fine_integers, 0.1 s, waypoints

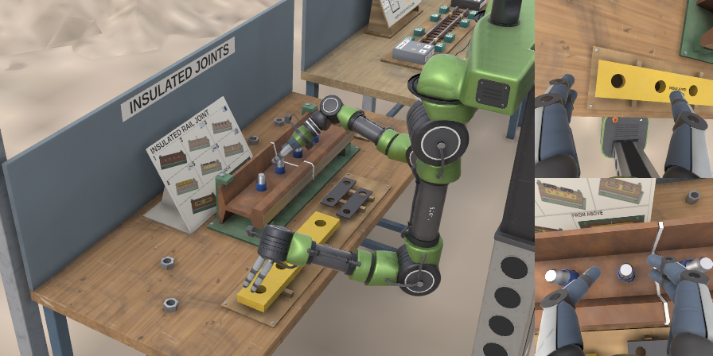R 717 -237 153, 64 -1 -76, 0 -100 1, 66, tips 0 -41 146, 12 40 147, -12 44 147. L 480 270 142, 42 -18 -89, 4 -98 21, 126, tips 0 75 145, 12 -74 147, -12 -74 147. Base. Camera -326 1613 1415, 43 -73 -54, -86 -51 0
71663,-23718,15328,29431,4,10744,6600,0,-4149,14586,1152,3969,14729,-1151,4353,14722,48026,27003,14208,28670,1195,6305,12610,0,7519,14543,1152,-7409,14653,-1151,-7409,14653,0,0,0

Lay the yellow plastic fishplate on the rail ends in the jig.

68241,-21088,18289,29395,-32,10792,11266,0,-6849,14486,1151,6669,14629,-1152,6753,14622,49131,25711,11410,28404,-488,5057,12610,0,7519,14542,1152,-7410,14652,-1151,-7410,14652,-17,-35,-4
